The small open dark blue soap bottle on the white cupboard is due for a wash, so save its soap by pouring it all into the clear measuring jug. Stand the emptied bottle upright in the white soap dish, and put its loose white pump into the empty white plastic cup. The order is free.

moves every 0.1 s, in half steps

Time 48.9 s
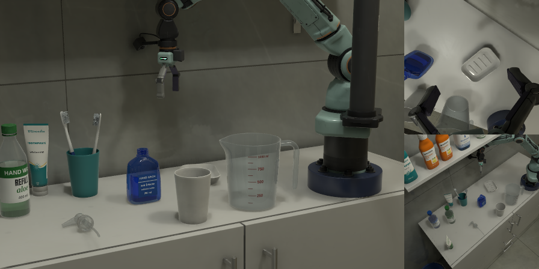C513 R478565646500600500530500595092e532490622

hold
R497512493502498500500
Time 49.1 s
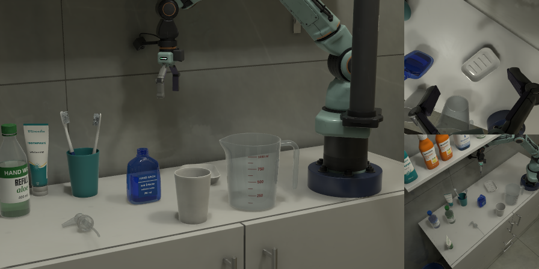C513 R478565646500600500530500595092e532490622

R493534484503494503500
R489562467507486508500
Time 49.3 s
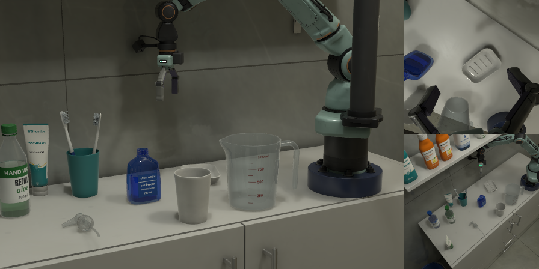C513 R477568645499600501529499596092e532491621

R486586452507476514500
R487594440507468522500
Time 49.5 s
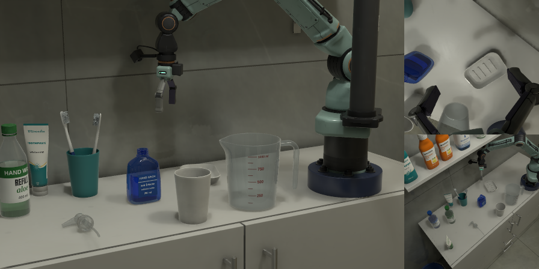C513 R476575641496600503522498597092e531492617

R490590434504464528500
R496572436501462531500
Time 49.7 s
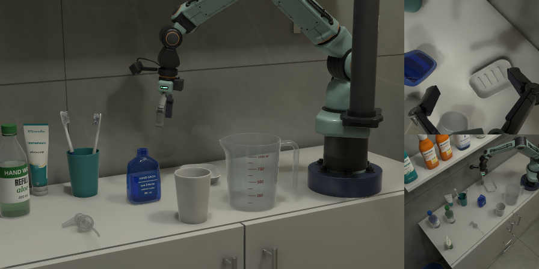C513 R475582636488599503513498599092e530494612

R499554440497462534500
R504536444494462536500
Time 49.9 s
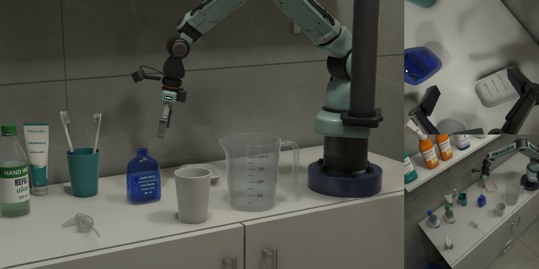C513 R475586631479598501502500600092e531495609

R507522448492464537500
R509510451490464537500
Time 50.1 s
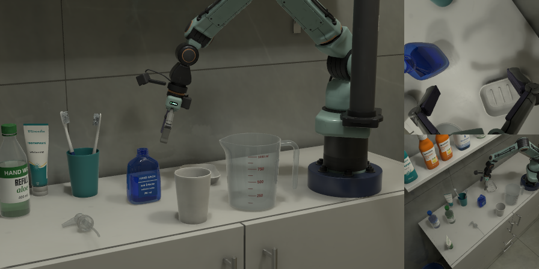C513 R475588627469595496492502600092e532494607

R510504453490464537500e516490491
R510500453490466539500
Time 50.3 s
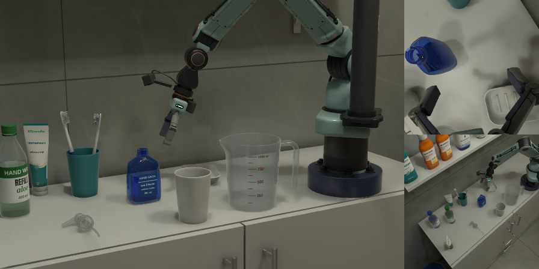C513 R476588623461591490482503598092e534493606

R510498453490466539500
R506498452488468538500
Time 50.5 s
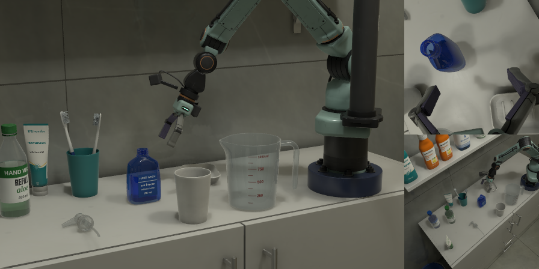C513 R477588620453587484473503596092e534493606

R503500449488468538500
R497506450490472537500
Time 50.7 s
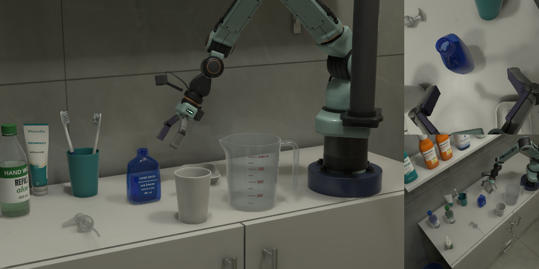C513 R477588616446581477465503593092e534493606

R489516455493476533500
R487518464495482523500
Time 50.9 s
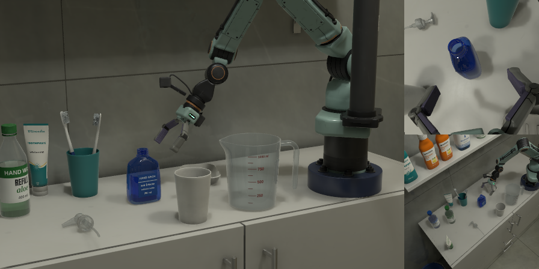C513 R476589613442576473460502591092e532495606

hold
hold
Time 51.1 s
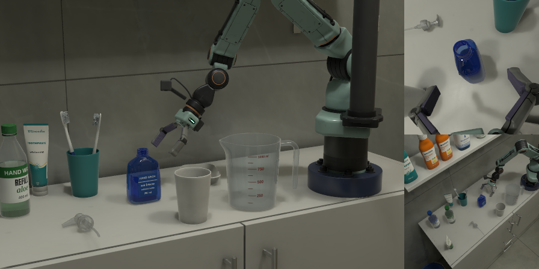C513 R475590611439573469456501590092e530497606

hold
hold
R498504498
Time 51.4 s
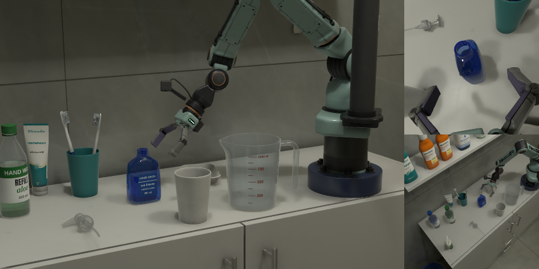C513 R475590610439572469455501589092e530497606

R486518491500498502500
R471536481499496504500
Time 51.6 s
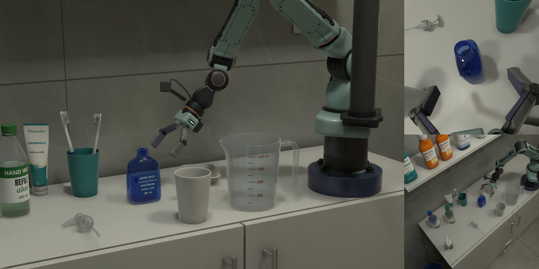C513 R475591610439572469455501589092e529498606

R455556474
R445568470e457574472
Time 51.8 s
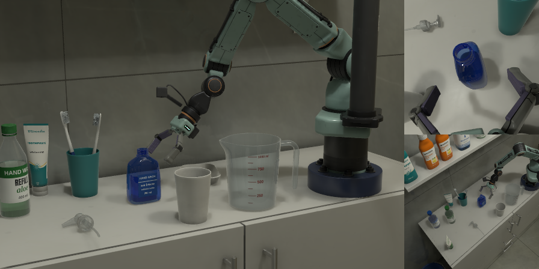C513 R472595608438572468454500589092e526502605

R445566470500498502500
R453556473
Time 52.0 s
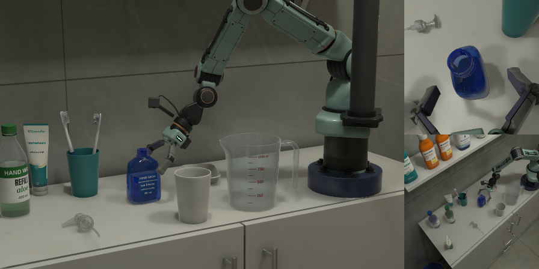C513 R467600606438571467454500589092e523508603

R469536481
hold
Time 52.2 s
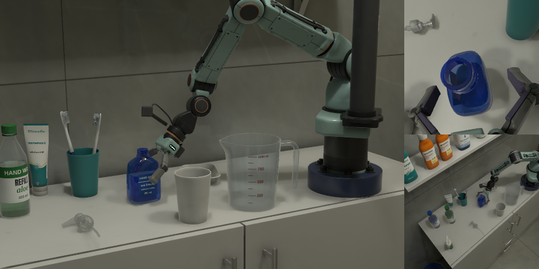C513 R464604604438571467453500588092e521512602

hold
R498502500500500500460
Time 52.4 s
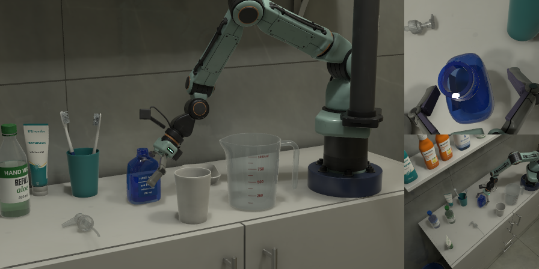C513 R463605604438571467453500588092e521512601

R500502500500500500460
R500500500500500500460
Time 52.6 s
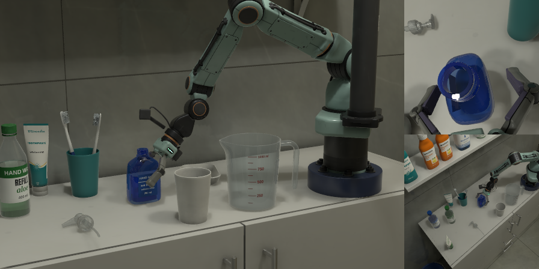C513 R463605604438571467453500588086e520512601

R500500500500500500460
R500500500500500500468
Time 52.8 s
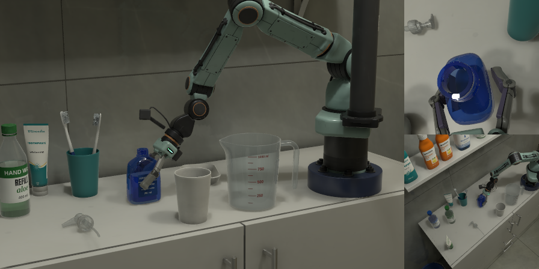C513 R463605604438571467453500588052e520512601

hold
hold
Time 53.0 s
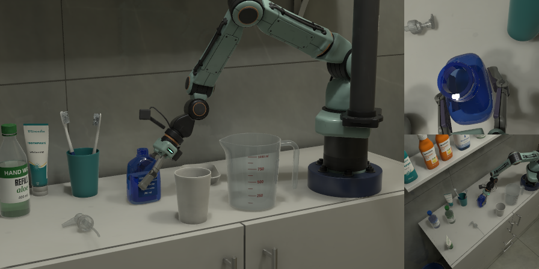C513 R463605604438571467453500588045e520512601

hold
hold
hold
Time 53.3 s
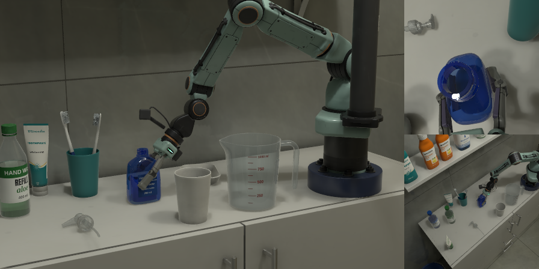C513 R463605604438571467453500588045e520512601

R500478500500500498490
R504452499501504496500
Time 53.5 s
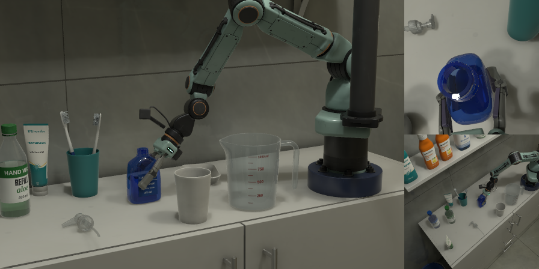C513 R463604604438571467453500588045e521512602

R515420495502512490500
R530402492504522482500
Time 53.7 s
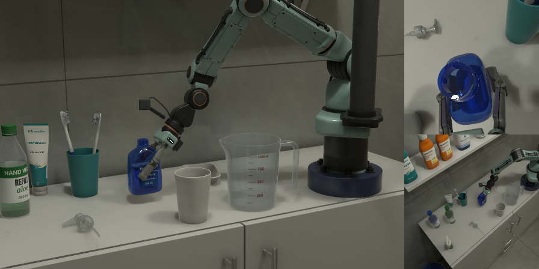C513 R464598603439573469456501590045e524507601

R550394488506532475500
R567396484506536471500e619396487
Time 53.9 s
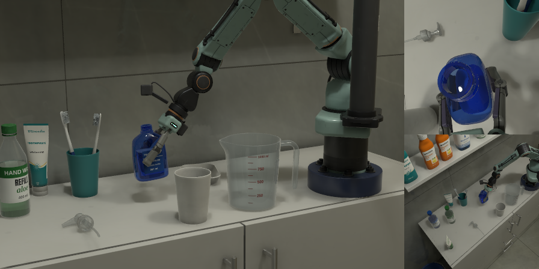C513 R468589602442578475464502593044e531499600

R580402483507540469500
R590412483505540466500
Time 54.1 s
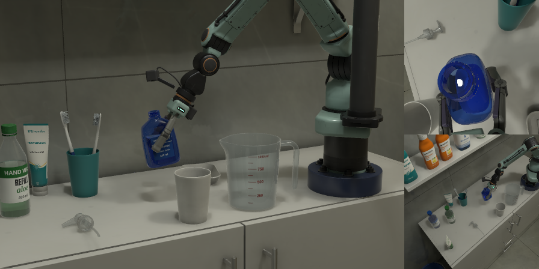C513 R473584601445581481471503596044e541491599

R598420483505542466500
R602426483505542466500
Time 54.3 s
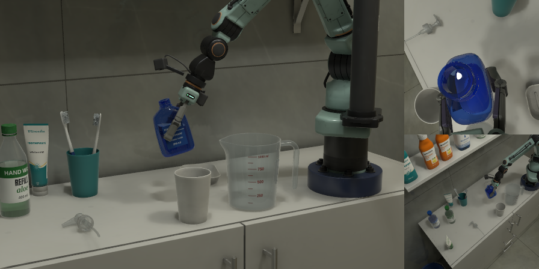C513 R482576599453587489484504599044e550484601

R608434485506540464500
R610442485506540464500
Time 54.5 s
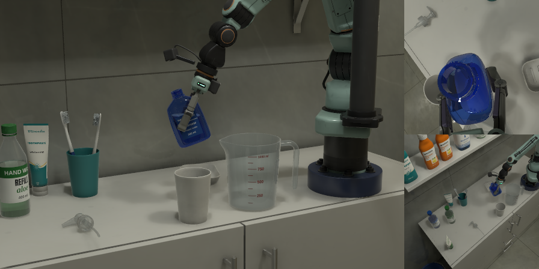C513 R490570598460591495496504600044e558480604

R616452486506538462500
R618460487506536462500
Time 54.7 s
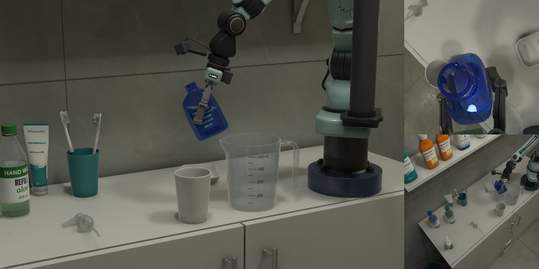C513 R499567597469595500506502600044e564477609

R621470490507534460500
R621480490509534459500
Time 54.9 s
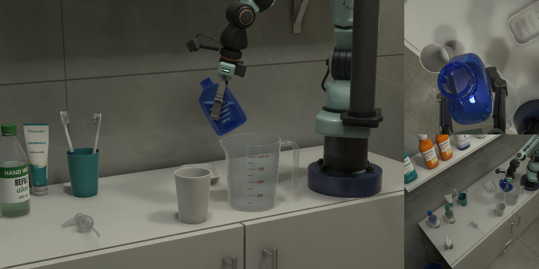C513 R508565596479598504515500599044e568475613

R619490491511532459500
R612498492511528457500
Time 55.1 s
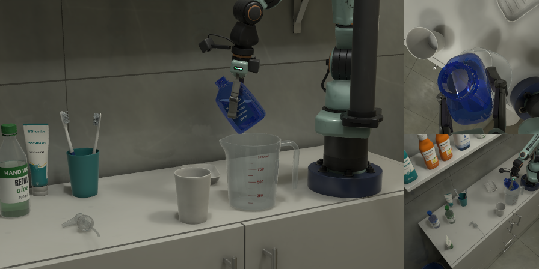C513 R517564595490599507523495597044e570474616

R598504493510522461500
R579508495510518465500
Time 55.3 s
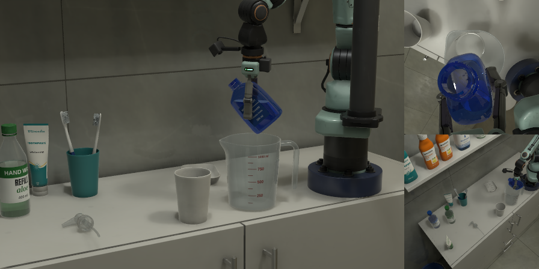C513 R525564594501599510528490595044e571473617

R552506497
R527504498503506486500
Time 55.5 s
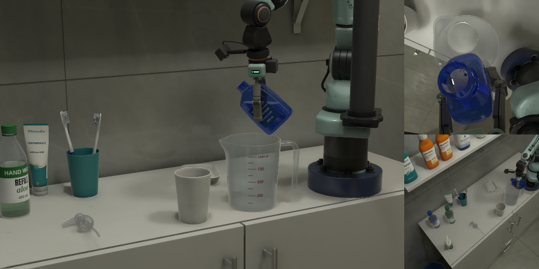C513 R528565594507599512530487594044e571474616

hold
R504500499
